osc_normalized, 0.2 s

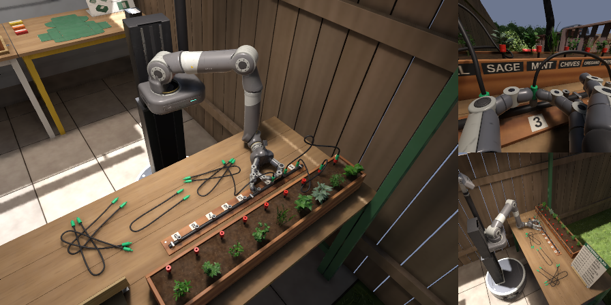R 656 234 876, 97 -24 -6, -24 -97 0, 4, tips 0 -16 159, 30 94 176, 0 12 161, -30 95 176. Base. Camera 1258 -404 1873, -59 39 -70, 52 85 4

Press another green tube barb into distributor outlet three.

[0.002, -0.001, 0.039, 0.000, 0.000, 0.000, 1.00, 0.000, -0.050, 0.040, 0.000, 0.000, 0.000, 0.000, 0.078, 0.073, 0.000, 0.000, 0.000, 0.000, 0.000, 0.000]
